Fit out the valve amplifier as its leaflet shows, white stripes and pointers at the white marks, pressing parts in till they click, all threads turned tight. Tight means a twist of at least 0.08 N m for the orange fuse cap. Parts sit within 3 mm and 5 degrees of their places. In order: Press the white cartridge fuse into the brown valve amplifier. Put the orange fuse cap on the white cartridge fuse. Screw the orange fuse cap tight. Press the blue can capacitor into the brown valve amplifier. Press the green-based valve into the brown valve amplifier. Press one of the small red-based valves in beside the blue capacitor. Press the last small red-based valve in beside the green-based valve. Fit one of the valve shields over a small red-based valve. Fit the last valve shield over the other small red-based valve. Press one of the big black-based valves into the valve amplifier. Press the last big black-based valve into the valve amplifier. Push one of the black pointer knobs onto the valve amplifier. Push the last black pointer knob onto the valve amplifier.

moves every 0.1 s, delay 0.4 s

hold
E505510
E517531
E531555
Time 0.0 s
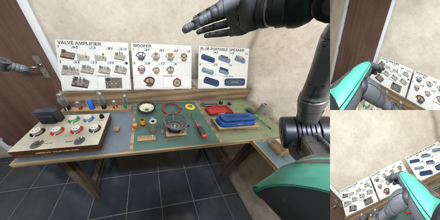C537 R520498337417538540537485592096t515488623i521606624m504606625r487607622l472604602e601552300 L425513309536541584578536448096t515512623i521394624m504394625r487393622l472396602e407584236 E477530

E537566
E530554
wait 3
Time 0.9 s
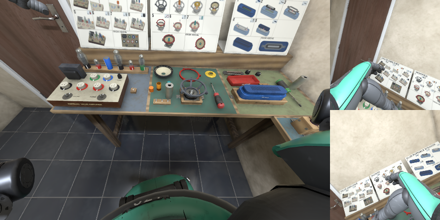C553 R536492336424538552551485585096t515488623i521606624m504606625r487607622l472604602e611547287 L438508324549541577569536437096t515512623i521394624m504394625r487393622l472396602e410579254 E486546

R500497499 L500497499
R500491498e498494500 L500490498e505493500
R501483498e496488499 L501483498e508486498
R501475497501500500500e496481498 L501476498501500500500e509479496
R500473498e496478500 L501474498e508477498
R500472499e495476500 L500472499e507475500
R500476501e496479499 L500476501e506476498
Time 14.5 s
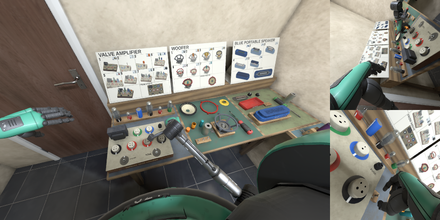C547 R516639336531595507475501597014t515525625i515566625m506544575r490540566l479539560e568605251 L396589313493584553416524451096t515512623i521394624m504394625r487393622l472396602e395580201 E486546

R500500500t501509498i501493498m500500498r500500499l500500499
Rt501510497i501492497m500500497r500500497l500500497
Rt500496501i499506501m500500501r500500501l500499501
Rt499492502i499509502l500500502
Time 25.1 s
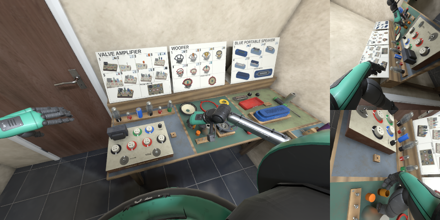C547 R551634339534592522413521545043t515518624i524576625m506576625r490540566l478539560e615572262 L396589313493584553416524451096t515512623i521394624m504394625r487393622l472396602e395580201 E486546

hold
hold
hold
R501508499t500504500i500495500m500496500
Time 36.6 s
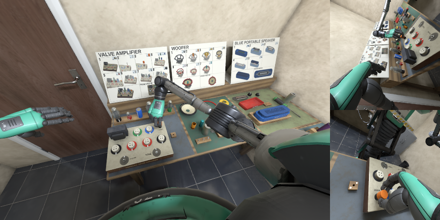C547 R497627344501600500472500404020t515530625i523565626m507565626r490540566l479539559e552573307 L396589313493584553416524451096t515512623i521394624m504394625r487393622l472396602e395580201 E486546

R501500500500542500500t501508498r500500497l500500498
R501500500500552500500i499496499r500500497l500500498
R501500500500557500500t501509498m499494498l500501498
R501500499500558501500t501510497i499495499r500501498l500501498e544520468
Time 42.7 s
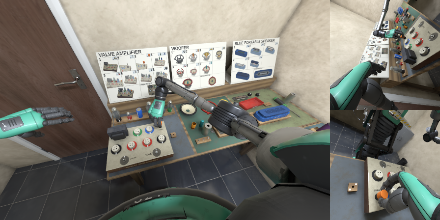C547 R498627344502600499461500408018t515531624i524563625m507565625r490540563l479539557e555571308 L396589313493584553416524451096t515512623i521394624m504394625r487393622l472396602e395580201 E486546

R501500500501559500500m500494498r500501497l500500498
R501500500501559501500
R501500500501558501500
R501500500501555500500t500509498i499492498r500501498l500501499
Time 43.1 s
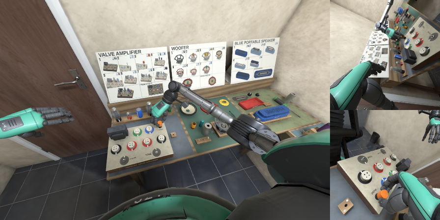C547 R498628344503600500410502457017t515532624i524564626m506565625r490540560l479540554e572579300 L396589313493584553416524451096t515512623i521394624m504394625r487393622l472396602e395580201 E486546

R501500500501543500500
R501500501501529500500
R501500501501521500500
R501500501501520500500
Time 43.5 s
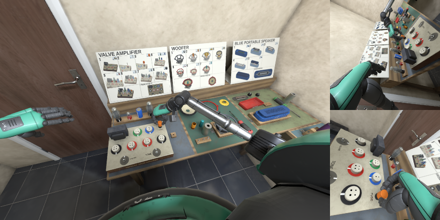C547 R497628343502600499407502537017t516532624i524564626m506564625r490541558l479540552e585585288 L396589313494584553416524451096t515512623i521394624m504394625r487393622l472396602e395580202 E486546

R501500500500519500500
R501500500500521499500
R501500500500534499500
R501501500500549499500
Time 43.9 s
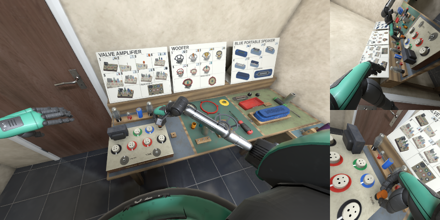C547 R497628343501600500430501572017t516531624i524563626m506564625r490542556l478541551e585590282 L396589313493584553416524451096t515512623i521394624m504394625r487393622l472396602e395580201 E486546

R501501500500557499500t498508497i499494498m500497499r499501499l500501499e452518491
R500500501501557499500t498510497
R500500501501551499500i498493498
R501500501501542499500
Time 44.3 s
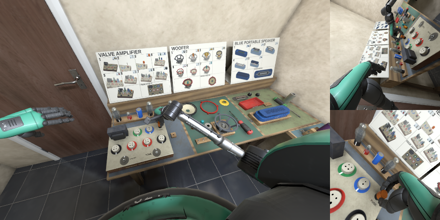C547 R497628343501600499465501594017t516531624i524563626m506563625r490542556l478541551e579594278 L396589313493584553416524451096t515512623i521394624m504394625r487393622l472396602e395580201 E486546

R501500501500525499500t501511497m500496499
R501500500
hold
hold
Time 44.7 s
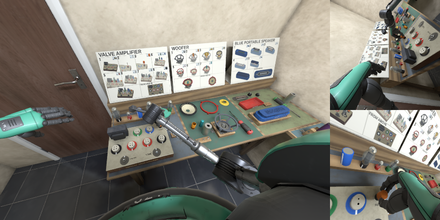C547 R497627343501600500540500592017t514530624i524562625m506563625r489543556l478542551e558600275 L396589313493584553416524451096t515512623i521394624m504394625r487393622l472396602e395580201 E486546

R501500500500500500500
hold
hold
hold
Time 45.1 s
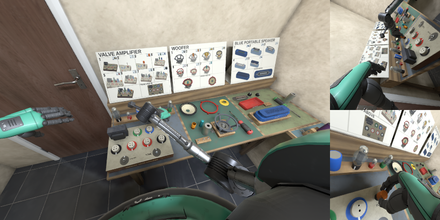C547 R497627343501600499553500585017t515530624i524562625m506563625r489543556l478542551e551600275 L396589313493584553416524451096t515512623i521394624m504394625r487393622l472396602e395580201 E486546

R501500500500497500500t500510497i499495498m500498499
R501500500501493500500t500504499i500498500m500499500
R501500500501482500500t500499500i500501500m500501500
R502500500500470500500t500499500i500501500
R501500500499456500500t499499500i500502500m500502500
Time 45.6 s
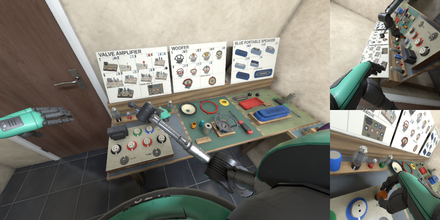C547 R497627343501600499553500585017t515530624i524562625m506563625r489543556l478542551e551600275 L396589313493584553416524451096t515512623i521394624m504394625r487393622l472396602e395580201 E486546

R501500500499447500500t499498500i500502500m500503500e554490506
R500499500500442500500t499496500i500505500m500505500
R499499499500441501500t500493500i500508500m500507500r500499502l500499501
R499498499499441501500t500495500m500506500r500498506l501498505
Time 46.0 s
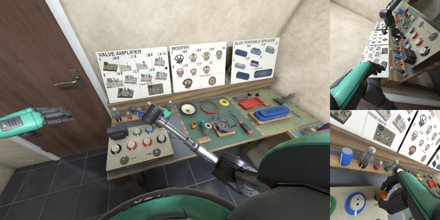C547 R497628343502600500526500596021t516528624i524564626m506564625r489543556l478542551e557600275 L396589313493584553416524451096t515512623i521394624m504394625r487393622l472396602e395580201 E486546

R499498499499441501500r500499504l501498504
R499498500499441502500r500499506l501499506
R500498500499441502500r500499505
R500498501499442502500l500499504
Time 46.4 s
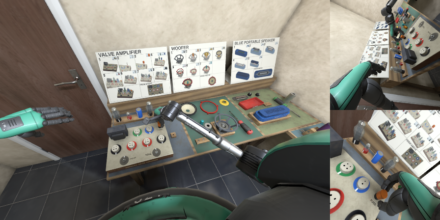C547 R497628343503600500449502586033t515522624i524571626m506571625r490542557l478541551e577595278 L396589313493584553416524451096t515512623i521394624m504394625r487393622l472396602e395580201 E486546

R500498501499442502500r500500502l500500502
R499498500499441502500
R499498500499441502500
R499498500499442501500
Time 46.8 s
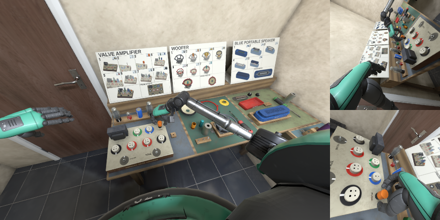C547 R497628343504600500402504521037t515521624i524573626m506573625r490540564l479539558e585584288 L396589313493584553416524451096t515512623i521394624m504394625r487393622l472396602e395580201 E486546

R499498501499443501500
R498497501499449501500
R499498500499458500500
R499498500499474500500
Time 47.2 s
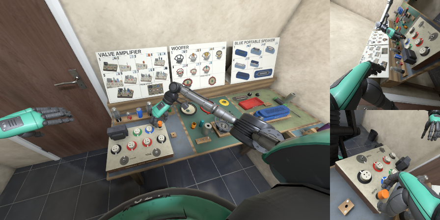C547 R498628344503600501418502443037t515521624i524573626m506573625r490540566l478539560e574578300 L396589313493584553416524451096t515512623i521394624m504394625r487393622l472396602e395580201 E486546

hold
R500499500
hold
Rt500503500i500496500m500497500
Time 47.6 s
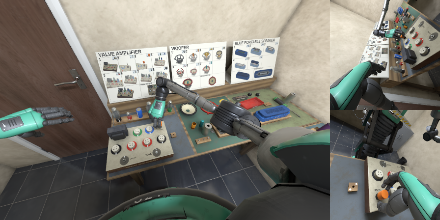C547 R498628344502600500470501405037t515521624i524573626m506573625r490540566l478539560e556571308 L396589313493584553416524451096t515512623i521394624m504394625r487393622l472396602e395580201 E486546

Rt500505500i500494500m500495500
Rt500505500i500494500
Rt500505500i500494500m500495500
Rt500504500i500494500m500495500
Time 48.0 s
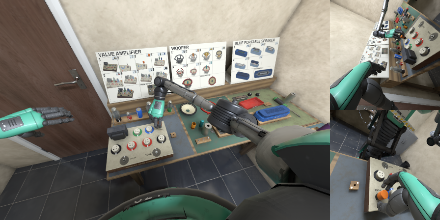C547 R498627344502600500473500404036t515521624i524573626m506573625r490540566l478539560e553570309 L396589313493584553416524451096t515512623i521394624m504394625r487393622l472396602e395580201 E486546

Rt500504500i500494500m500495500
Rt500504500i500499500m500501500
Rt500505500m500501500
Rt500503499i499495499m500497499
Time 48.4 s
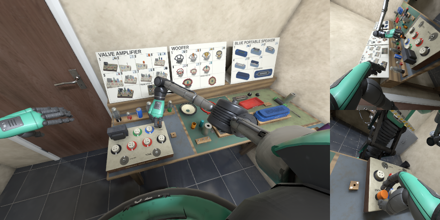C547 R498627344502600500473500404023t515527624i524565626m506567625r490540566l478539560e554570309 L396589313493584553416524451096t515512623i521394624m504394625r487393622l472396602e395580201 E486546

Rt501506498i499492498m500493498r500500498l501500498
R500500500500502500500t501510497i498490497m500492497r500500497
R500500500501513500500l501500497
R501500501501528500500t501510497m500494498r500500497
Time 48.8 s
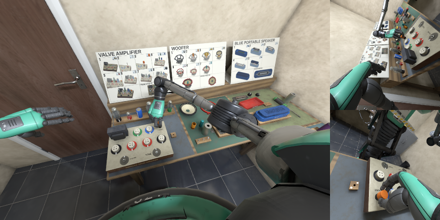C547 R498627344502600500473500404020t515531625i524564626m506567626r490540566l478539560e554570309 L396589313493584553416524451096t515512623i521394624m504394625r487393622l472396602e395580201 E486546

R501500501501543501500i499493498r500500497l501500498
R501500501501552501500l500500498
R501500501501557501500r500501497l500500498
R501500500500558501500
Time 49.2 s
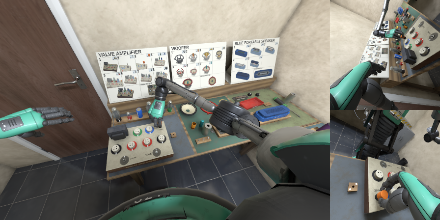C547 R498628344502600500462501408017t515531624i524562626m506564625r490540563l479539557e556571308 L396589313493584553416524451096t515512623i521394624m504394625r487393622l472396602e395580201 E486546

R501500500500559501500i498492498r500501497l500501498
R501501501501559500500
R501501500501558500500
R501500500501555501500r500501499l500501498
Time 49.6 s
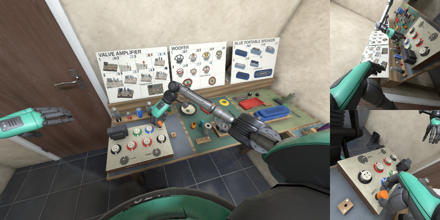C547 R497628344502600500410502457017t515531624i525562626m507565625r490541559l479540554e572578300 L396589313493584553416524451096t515512623i521394624m504394625r487393622l472396602e395580202 E486546

R502500501501543501500
R501500501501530500500
R501500501501522499500t502509497r500501499
R502500501501520499500
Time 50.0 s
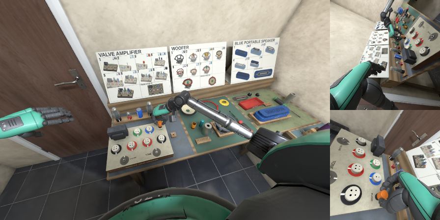C547 R497628343502600499407502537017t514531624i524562626m507564625r490541557l478541552e586584289 L396589313494584553416524451096t515512623i521394624m504394625r487393622l472396602e395580202 E486546

R502500500501519500500
R502500500500521500500
R501501500500534499500
R501501500500549499500
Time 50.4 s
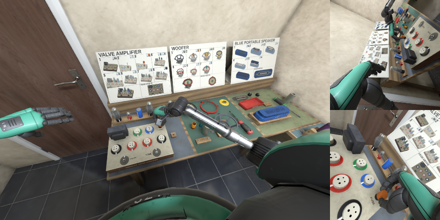C547 R497628343501600500430501572017t515531624i525562626m507564625r490542556l478541551e586588283 L396589313493584553416524451096t515512623i521394624m504394625r487393622l472396602e395580201 E486546

R501501500500557499500e451519491
R501501500500557499500
R501500501501551499500
R501500500501542499500
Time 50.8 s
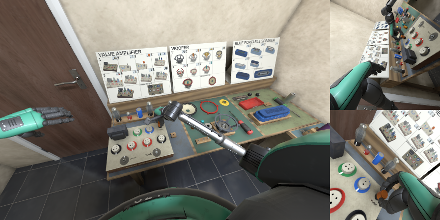C547 R497628343501600500465500594017t516531624i525562626m507563625r490543556l478541551e580593279 L396589313493584553416524451096t515512623i521394624m504394625r487393622l472396602e395580201 E486546

R501500500500525499500
Rt499511497m500497499
hold
hold
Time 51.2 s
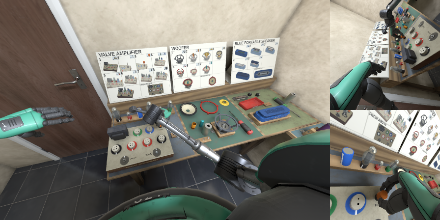C547 R497628343501600500539499592017t516530624i524562626m506563625r490543556l478541551e560600276 L396589313493584553416524451096t515512623i521394624m504394625r487393622l472396602e395580201 E486546

R501500500500500500500
hold
hold
hold
R501500500500497500500t500507499i499496499m500498500
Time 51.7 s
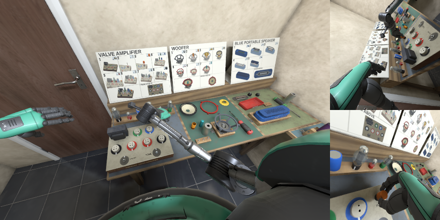C547 R497628343502600500553499585017t516530624i524561626m507563625r490543556l478541551e552600276 L396589313493584553416524451096t515512623i521394624m504394625r487393622l472396602e395580201 E486546

R501500500499492501500t500501500i500499500m500499500
R501500499499482501500t500499500i500501500m500501500
R501500499500470500500t500499500i500502500m500502500
R501501500500456500500t499498500i500502500m500503500
R500500500500447500500t499498500i500502500m500503500e554489506
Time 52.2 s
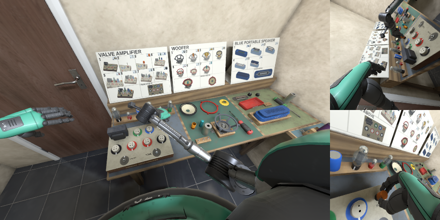C547 R497628343502600501553499585017t515529624i524561626m507563625r490543556l478541551e552600276 L396589313493584553416524451096t515512623i521394624m504394625r487393622l472396602e395580201 E486546

R500499499500442500500t500493500i499509500m500507500r500499502l500499501
R499498499500441501500t500494500i499509499m500507500r500499504l500499503
R499499499499441501500t500496500r500497505l501497504
R499498500499441502500i500502499r500499506l501499505
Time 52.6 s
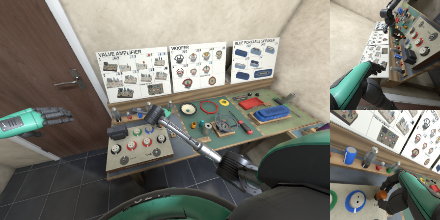C547 R497628343502600500517500599022t516527624i525564626m507565625r490543556l478541551e563599276 L396589313493584553416524451096t515512623i521394624m504394625r487393622l472396602e395580201 E486546

R500498500499441502500
R500497500500441502500r500501503l500500502
R500497501500442502500r500500502l500500502
R499498501499442502500r500500502
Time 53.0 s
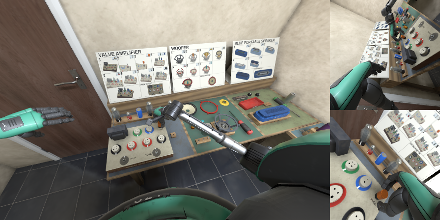C547 R497629343503600499441502580036t515521624i524573625m507572625r490541560l478540554e582591281 L396589313493584553416524451096t515512623i521394624m504394625r487393622l472396602e395580201 E486546

R499498501499442502500l501500502
R499497501499441502500
R499497501499441502500
R499498500499443501500
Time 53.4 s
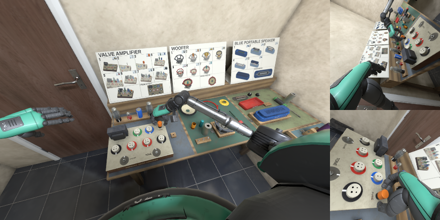C547 R498629343503600500401503512037t515521624i524573625m507573625r490541565l478539558e585581292 L396589313493584553416524451096t515512623i521394624m504394625r487393622l472396602e395580201 E486546

R499498500499449501500
R498498500500458501500
R499498501500474501500
hold
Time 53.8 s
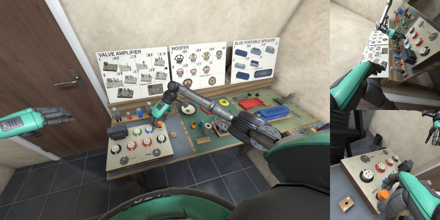C547 R498628344502600500424502435037t515521624i524573625m507573625r490541566l479539559e569576303 L396589313493584553416524451096t515512623i521394624m504394625r487393622l472396602e395580201 E486546

hold
hold
Rt500505500i500496500m500495500
hold
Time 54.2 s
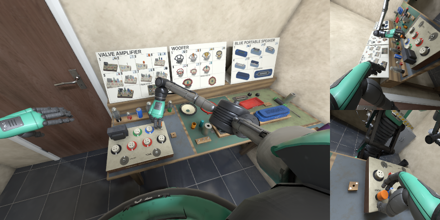C547 R498628344501600500472500404037t515521624i524573625m507573625r490541566l479539559e555570309 L396589313493584553416524451096t515512623i521394624m504394625r487393622l472396602e395580201 E486546

Rt500505500i500496500m500495500
Rt500504500i500496500m500495500
Rt500504500i500496500m500495500
Rt500504500i500496500m500495500
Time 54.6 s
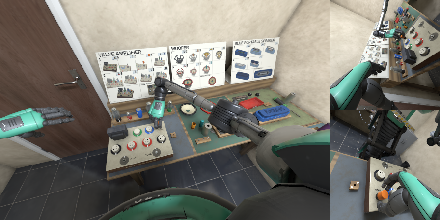C547 R498628344501600500473500404035t515522624i524572625m507572625r490541566l479539559e554569309 L396589313493584553416524451096t515512623i521394624m504394625r487393622l472396602e395580201 E486546

Rt500504500i500496500m500500499
R500500500t500501500i500496500
Rt500499500i500496500
Rt500504499i499499500m500496500
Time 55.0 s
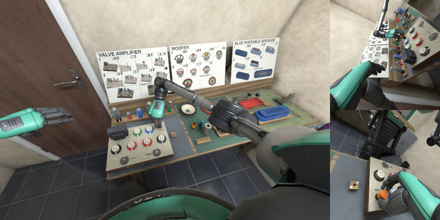C547 R498628344501600500473500404023t515528624i524567625m507566626r490541566l479539559e554569309 L396589313493584553416524451096t515512623i521394624m504394625r487393622l472396602e395580201 E486546

Rt500509498i499498499m500494499r500500497l500500498
Rt500506499i499499499m500496499
R500500500500507500500t500506499i500498499r500500497l500500497
R500500500500520500500t500507498i500497499m499496498r500500497
R501500500500535500500t500508498m499495498l501501498
R501500499500548500500r500500497l501501498
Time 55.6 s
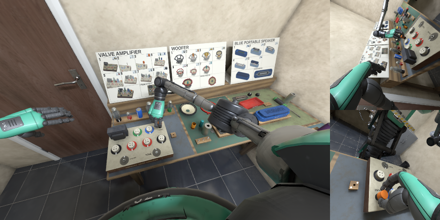C547 R497628344501600500473500404019t515530624i524564625m507565626r490541565l479539559e554569309 L396589313493584553416524451096t515512623i521394624m504394625r487393622l472396602e395580201 E486546

R501500499501555500500t500508498i499496499l500501498
R501500499501558501500t500509497m500494498r500500497l500500498
R500500499500558501500t501510497i499495499l500500498e546512472
R500500500500558501500r499501498l500501498
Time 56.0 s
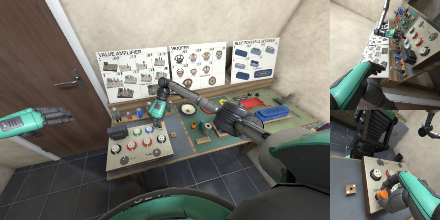C547 R498628344502600500449501414018t515531624i524564625m506565625r490541561l479539556e561573307 L396589313493584553416524451096t515512623i521394624m504394625r487393622l472396602e395580201 E486546

R500500500501558500500m500493498
R500500499501558500500r500501499l500501499
R500500499501558501500e504519475
R500500500501558501500r500501499l500501499
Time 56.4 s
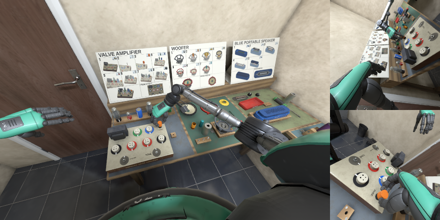C547 R497628343502600500403502477018t515531624i524563625m506565625r491541558l479540553e580580296 L396589313493584553416524451096t515512623i521394624m504394625r487393622l472396602e395580201 E486546

R500500500500558500500
R500500500500558499500
R500500501500559499500
R500500501500559499500
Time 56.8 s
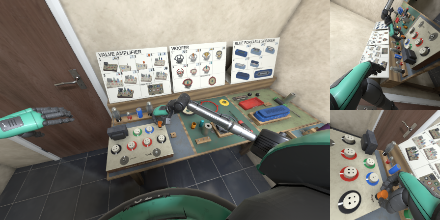C547 R497628343501600500417501555018t516531624i524563625m506565626r490542557l478541551e588585286 L396589313494584553416524451096t515512623i521394624m504394625r487393622l472396602e395580201 E486546

R500499501500555499500
R500499500500548498500
R500499500500534498500t499511497i499496499r500501499
R500499500500517498500
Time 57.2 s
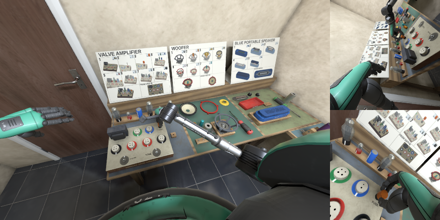C547 R497628343500600499484501599018t516531624i524563625m506564625r490542556l478542551e574596278 L396589313493584553416524451096t515512623i521394624m504394625r487393622l472396602e395580201 E486546

hold
hold
R501499500500498500500t500509498i500497499m500496498
R502499500499494500500t500503499i500499499m500499499
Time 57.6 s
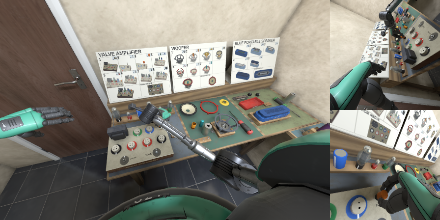C547 R497628343500600500548500588018t516530624i524563625m506563625r490543556l478542551e555599277 L396589313493584553416524451096t515512623i521394624m504394625r487393622l472396602e395580201 E486546

R502500500499483500500t500499500i500501500m500501500e521498502
R501500499500471500500i500502500m500502500
R501500499500457500500t499499499i500502500m500503500
R501500499499447500500t499498500i500503500m500503500
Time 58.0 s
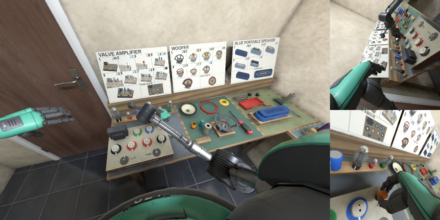C547 R496628343501600500552499586018t515530624i524563625m506563625r490543556l478542551e553599277 L396589313493584553416524451096t515512623i521394624m504394625r487393622l472396602e395580201 E486546

R501500499499443501500t499494500i500506500m500506500r500499501l500499501e555482509
R500500499500442501500t500493500i500507500m500507500r500499502
R500499499500441501500t500495500m500505500r500498506l501498505
R499499499499441501500r500499504l501499503
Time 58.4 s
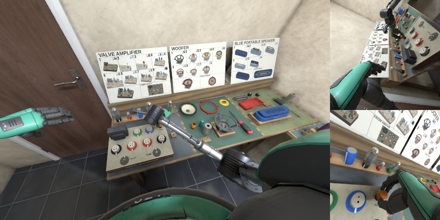C547 R497628343502600500517500599022t516528624i524565625m506565625r490543556l478542551e564598277 L396589313493584553416524451096t515512623i521394624m504394625r487393622l472396602e395581201 E486546

R500499500499442501500r500497504l501499506
R500499500499442502500r500498503
R501498501499442502500r500499503l500499504
R500498501499442502500
